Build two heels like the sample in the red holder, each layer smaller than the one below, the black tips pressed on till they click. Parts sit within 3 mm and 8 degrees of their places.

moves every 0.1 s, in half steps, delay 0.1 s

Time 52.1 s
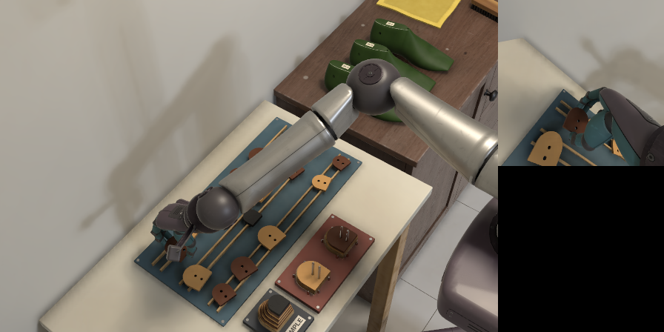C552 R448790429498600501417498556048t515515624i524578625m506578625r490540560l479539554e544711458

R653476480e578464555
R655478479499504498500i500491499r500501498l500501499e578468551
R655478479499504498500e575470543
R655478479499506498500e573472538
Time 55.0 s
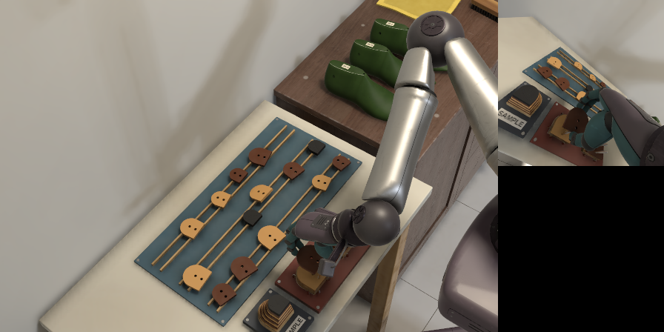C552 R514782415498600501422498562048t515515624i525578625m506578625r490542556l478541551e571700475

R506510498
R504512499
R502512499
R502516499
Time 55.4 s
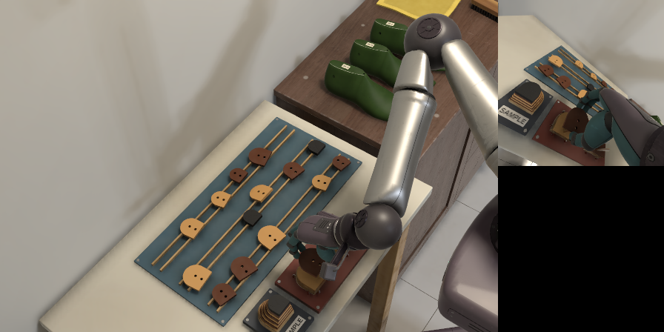C552 R514784414498600501422498562048t515515624i525578625m506578625r490542556l478541551e570701475

R502522499
R502530499
R502538499e491530499
R502540499e494534502
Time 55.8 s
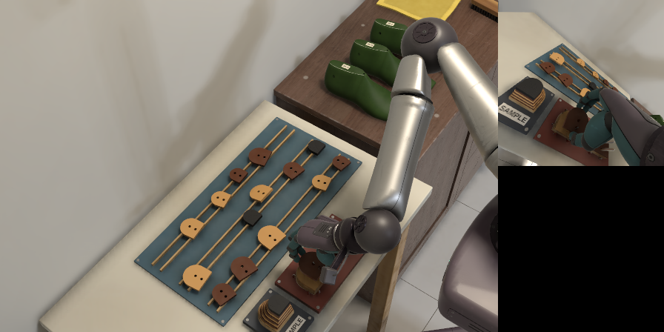C552 R514788414498600501422498562048t515515624i525578625m506578625r490542556l478541551e569703474

R503538501
R503530501
R502520499
R502512499
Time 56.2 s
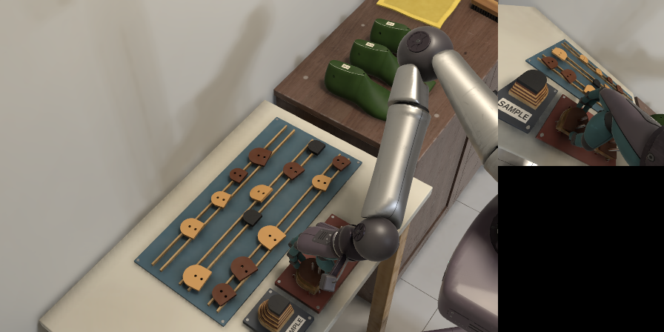C552 R514794414498600501422498562048t515515624i525578625m506578625r490542556l478541551e568708474

hold
hold
hold
R502498499t501509499i499495499m500496499
Rt500501500i500499500m500499500
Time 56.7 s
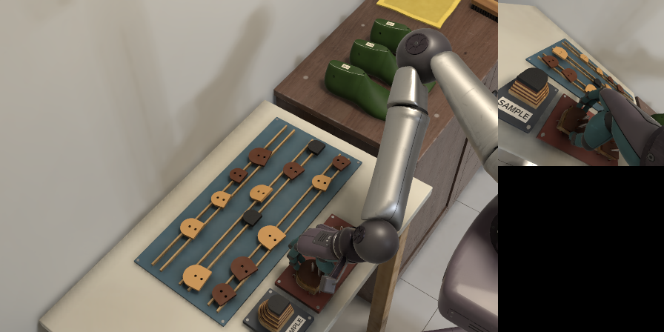C552 R514795414498600501422498562048t515515624i525578625m506578625r490542556l478541551e568709474

R502496499t500498500i500502500m500502500
R502492499t500497500i500504500m500504500
R502478499
R502458499m500501500
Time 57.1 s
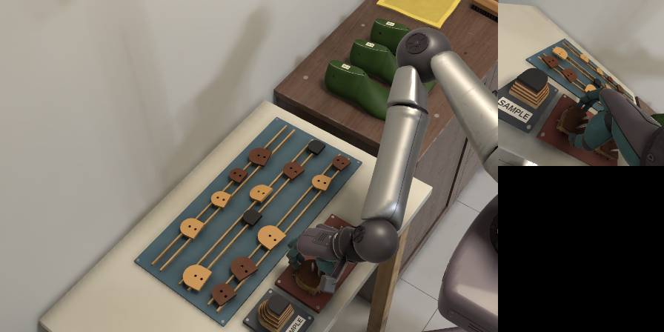C552 R514794414498600501422498562054t515512624i524581625m506581625r490542556l478541551e568708474

R501424502r500499502l500499504e521450504
R494400500m500501500r500499506l500499503e525436503
R460410501500498500500m500501500r500499505l501498504e509446496
R416442501500494500500l501499504e481468486
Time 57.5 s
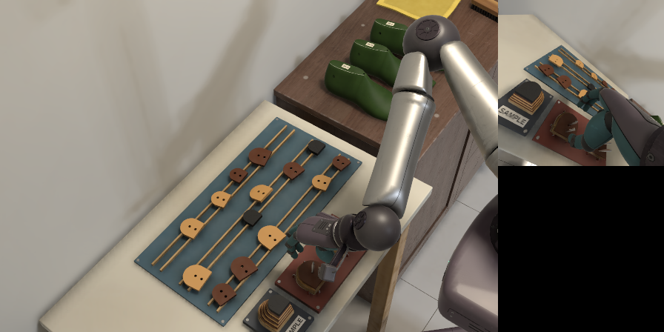C552 R514783415498600501422498562056t515511624i524582625m506582625r490541560l478540554e570702475

R377484504500492500500i499500500r500500502l501499504e455496479
R357512503500492500500r500500502l500500503e438516475
R349528504500492500500r500500502e430528470
R347534505500490500500r500500502e428534464
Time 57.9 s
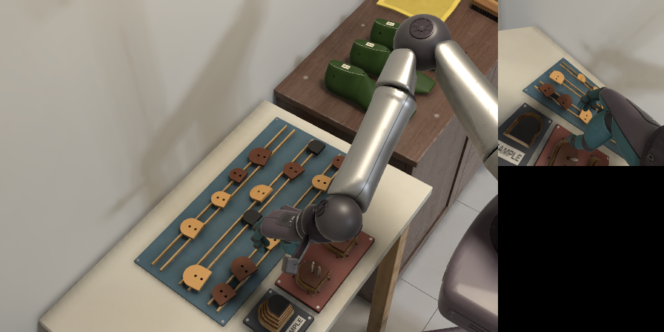C552 R498779415499600501420498560056t515511624i524582625m506582625r490541563l479539559e565699472

R345536506500490500500r500500502e425538457
R347536505501490502500e425540452
R356536506499492503500e432540454
R373534505499492503500e438536453
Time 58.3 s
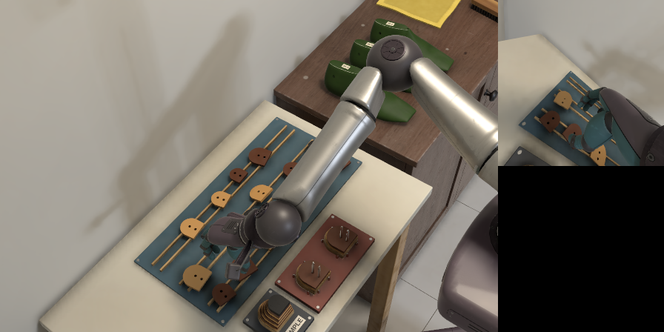C552 R470785416500600501416499555056t515511624i523582625m506582625r490541566l478539559e553704465

R409538504e453538463
R445540503501496502500
R477530501
hold
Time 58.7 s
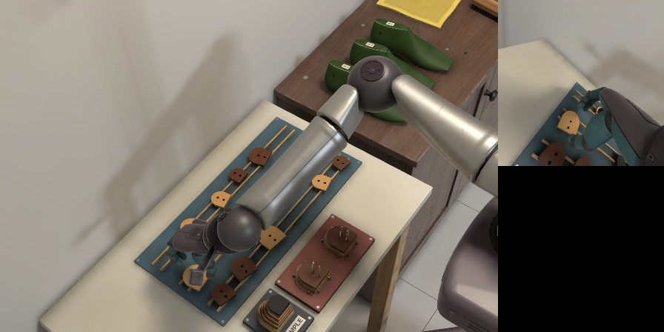C552 R455791416499600500415499552056t515511624i523582625m506582625r490541566l478539559e544710459

hold
hold
R503500501
hold
hold
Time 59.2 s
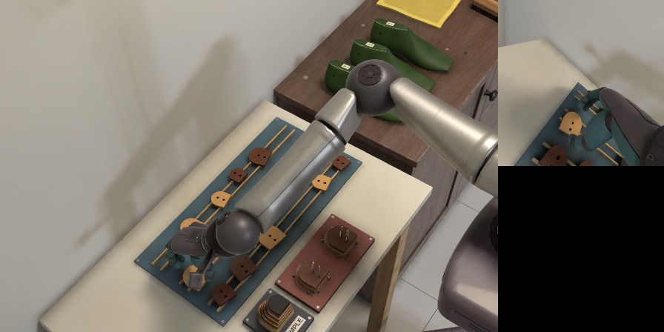C552 R454793416499600501415498552056t515511624i523582625m506582625r490541566l478539559e544711458

R503498501
hold
R503498503
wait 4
R502514499
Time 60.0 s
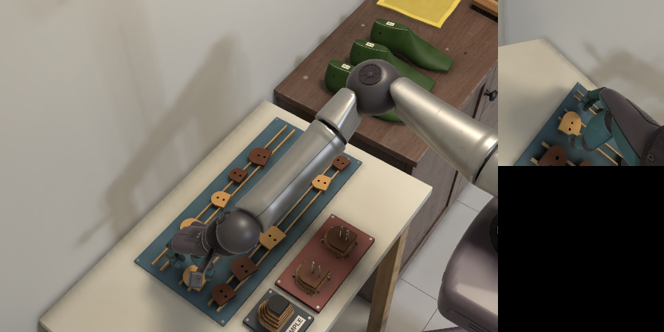C552 R454793417499600501415498552056t515511624i523582625m506582625r490541566l478539559e544711458

R502530499
R502538499
R502534499
R502522499
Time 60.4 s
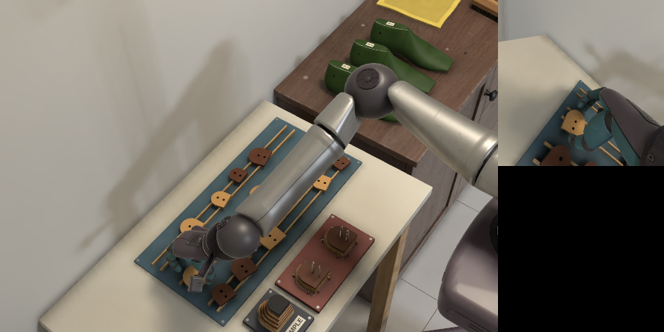C552 R454797417499600501415499552056t515511624i523582625m506582625r490541566l478539559e543713458

R504512499
hold
hold
hold
R504498500t500505500i500495500m500495500
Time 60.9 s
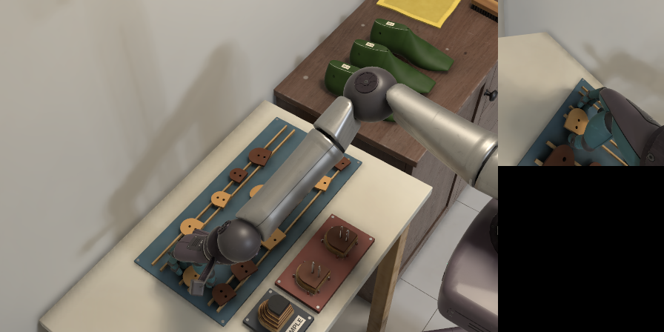C552 R454800416499600501415498552056t515511624i523582625m506582625r490541566l478539559e543715457

hold
Rt500505500i500495500
Rt500504500i500495500m500496500
R503494501t500503500i500499500m500499500
R504488500t501510499i500497500m500497500r500500498l501500499
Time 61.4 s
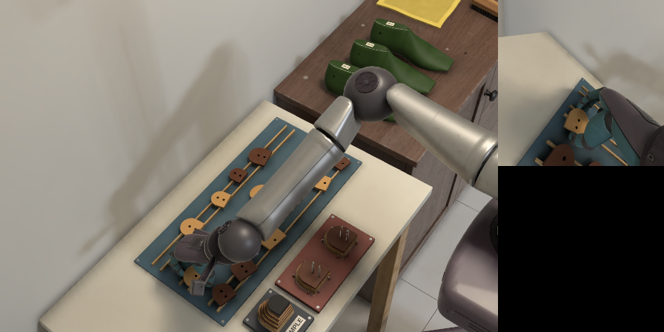C552 R454800416499600501415498552047t515515624i524577625m506577625r490541566l478539559e543715457

R512476502t501517497i499494499m500494498r500500497l501500497
R525462503t501517497i499492499m500493498e516484517
R561454506500504500500t501517497i499490499m500490498r500500497l501500497
R600450508500506500500r500500497
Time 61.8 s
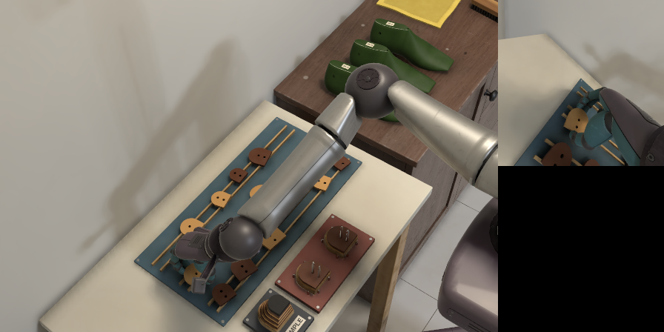C552 R455797416499600501415498552045t515517624i523577625m506577625r490540563l479539557e544713458

R635448509500510500500l501501498e574456557
R654448510500510500500t501517497r500500497l500500498e586454558
R662448513500510500500e593456555
R664448512500510500500r500501497l500500498e595452548
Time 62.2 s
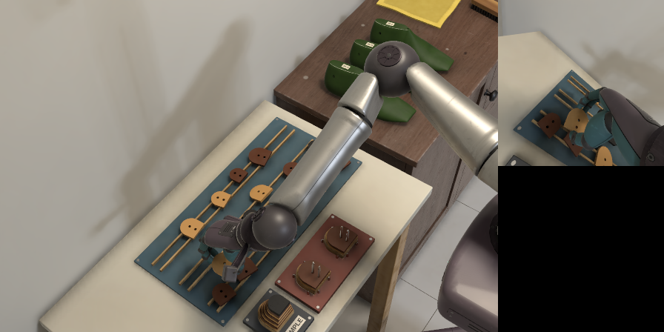C552 R473789418498600501417498556045t515517624i524576626m506577625r490540560l479540554e554707466

R658450513499510498500e594454542
R646456511499510498500e589460535
R613478509r500501499l500501499e567478523
R578502506e542496513
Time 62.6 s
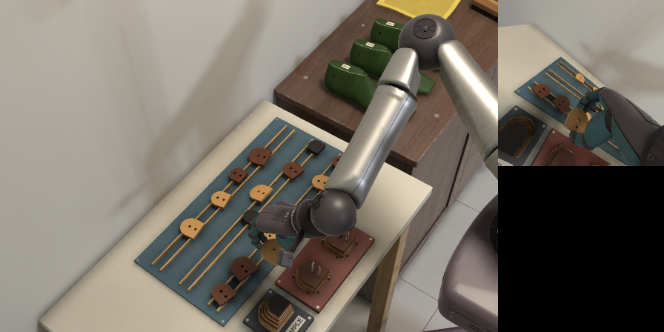C552 R498781420498600501420498560045t515517624i524576626m506577625r490541557l479540552e569699474

R542514503
Rr499501499l500501499
hold
hold
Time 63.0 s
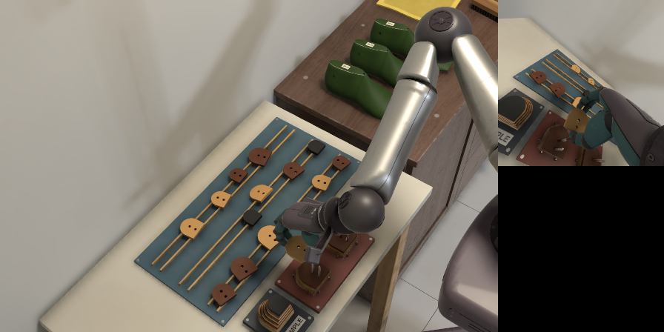C552 R508781421498600501421498561045t515517624i524576626m506577625r490542556l478541551e575699476

hold
R514498486
R526498474502500499500
R537500464
R539502463e478514494
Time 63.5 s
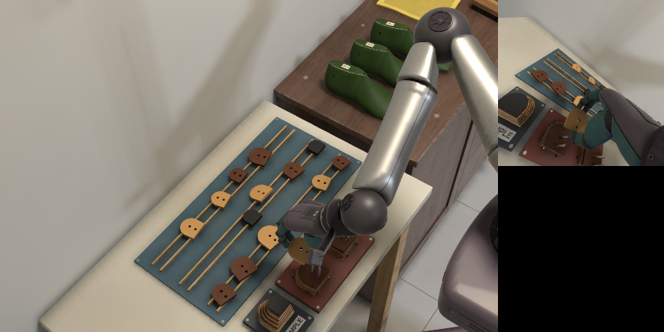C552 R509782419499600501421498561045t515517624i524576626m506577625r490543556l478541551e574699476

R528504474e483514494
R517506483e488516498
R508508493e493510499
R505510496
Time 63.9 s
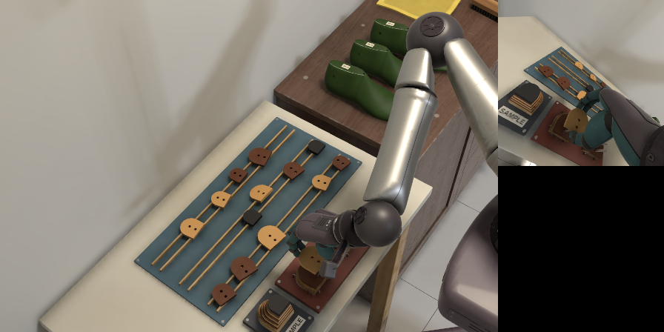C552 R514782414499600502421498561045t515517624i524576626m506577625r490543556l478541551e571701475

R504512499
R502512499
R502516499
R502520499
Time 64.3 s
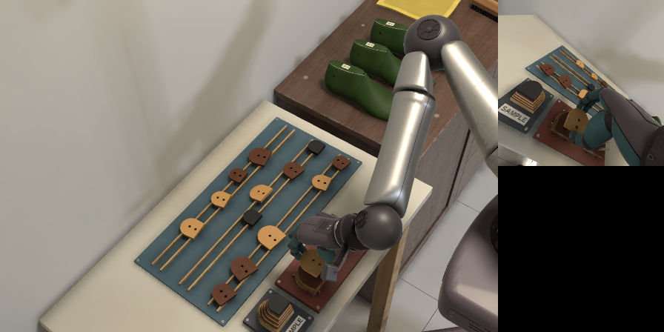C552 R515784414499600502421498561045t515517624i524576626m506577625r490543556l478541551e570702475

R502526499
R502532499
R502534499
R502532499
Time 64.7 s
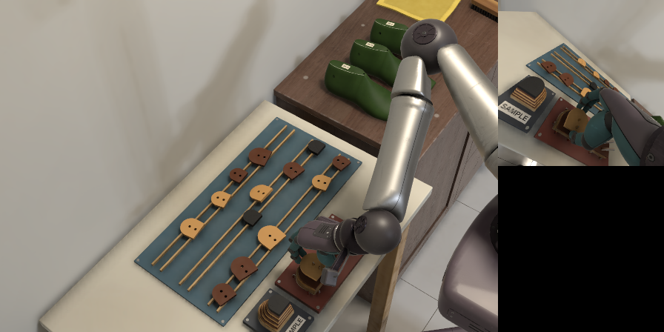C552 R514788414499600502421498561045t515517624i524576626m506577625r490543556l478541551e569704475

R502524499501500502500e496524500
R503518501
hold
hold
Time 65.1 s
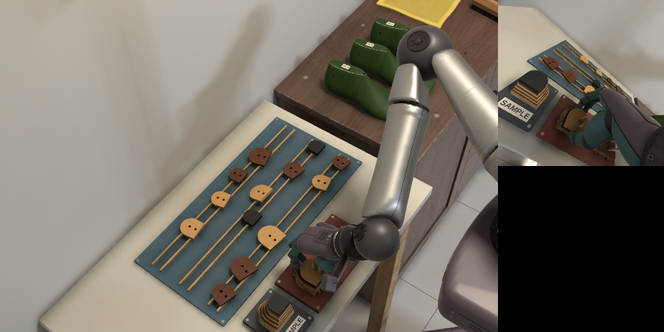C552 R514793414499600502421498561045t515517624i524576626m506577625r490543556l478541551e568708474

hold
hold
R502500499t500509499i500495499m500495499
R502498499t499500500i500499500m500500501
R502496499t500498500i500502500m500502500
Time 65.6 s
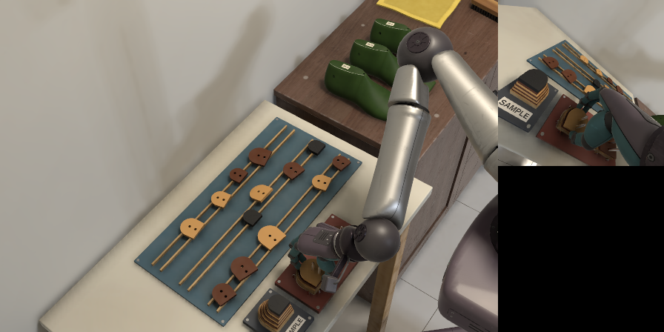C552 R514793414498600502421497561045t515517624i524576626m506576625r490543556l478541551e568708474

R502492499t500497500i500505500m500505500
R502478499t500497500
R502458499t500498500r500500501l500500501
R502424499r500500503l500499503e522452506
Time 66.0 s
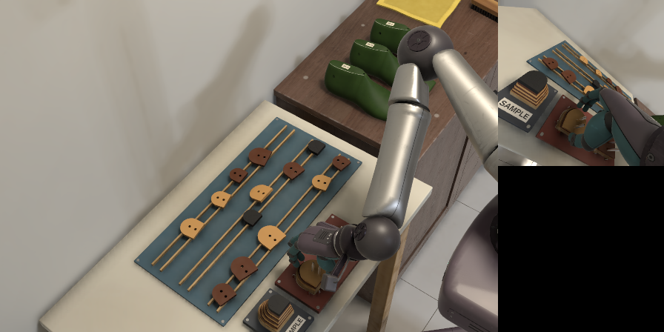C552 R514791414498600502421497561054t515513624i524581625m506581625r490543556l478541551e568707474

R498402505r500499503l501497504e532436505
R475420534500504500500r500498507l501498505e542446509
R448462564500510500500l501500503e539468510
R425512592499514498500r500500504l501500502e530500512
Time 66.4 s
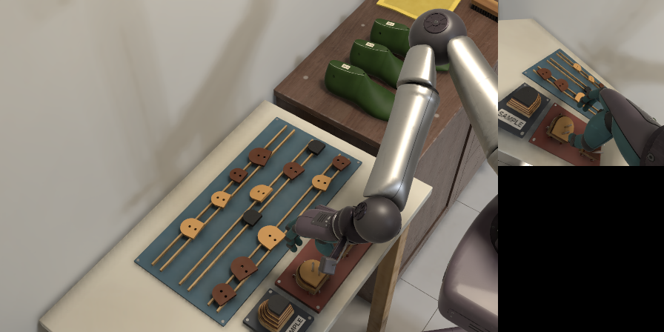C552 R513779416498600502422497562054t515512624i524581625m506581625r490541562l478539556e572699475

R414544603498516501500r500500502l500500502e517522510
R417556604498516501500r500500502e507534508
R426558594501514502500l500500502e498536505
R448556568e492540501
